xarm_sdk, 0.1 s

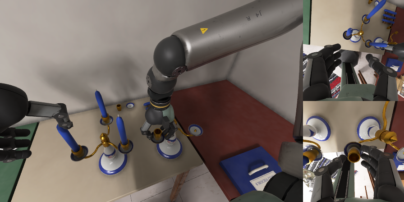R 393 -148 212, -1 1 -100, -1 -100 -1, 38, tips 0 -29 145, 23 27 147, 0 27 147, -23 27 146. L 351 121 402, 32 -13 -94, 9 -98 17, 64, tips 0 42 145, 23 -40 147, 0 -40 147, -23 -40 147. Base. Camera 133 -28 621, 71 -26 -66, -34 -94 0
right.set_servo_cartesian([392.8, -147.6, 212.3, -179.5, 0.4, -0.3])
right.set_gripper_position(258)
right.move_thumb(0.0, -28.8, 144.8)
right.move_index(23.0, 26.9, 146.7)
right.move_middle(0.0, 27.2, 146.6)
right.move_ring(-23.0, 26.9, 146.4)
left.set_servo_cartesian([350.6, 120.7, 401.7, 169.9, -17.5, 8.5])
left.set_gripper_position(434)
left.move_thumb(0.0, 41.7, 145.0)
left.move_index(23.0, -39.9, 146.6)
left.move_middle(0.0, -40.4, 146.9)
left.move_ring(-23.0, -39.8, 146.8)
base.move(0.0, 0.0, 0.0)

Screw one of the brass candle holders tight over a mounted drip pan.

right.set_servo_cartesian([392.4, -151.0, 211.7, -179.7, -0.1, 26.6])
right.set_gripper_position(259)
right.move_thumb(0.0, -29.5, 144.7)
right.move_index(23.0, 26.8, 146.8)
right.move_middle(0.0, 27.6, 146.3)
right.move_ring(-23.0, 26.7, 146.5)
left.set_servo_cartesian([350.7, 120.9, 401.6, 169.9, -17.5, 8.5])
left.set_gripper_position(435)
left.move_thumb(0.0, 41.6, 145.0)
left.move_index(23.0, -40.2, 146.7)
left.move_middle(0.0, -40.7, 146.9)
left.move_ring(-23.0, -39.3, 146.9)
base.move(0.0, 0.2, 0.0)
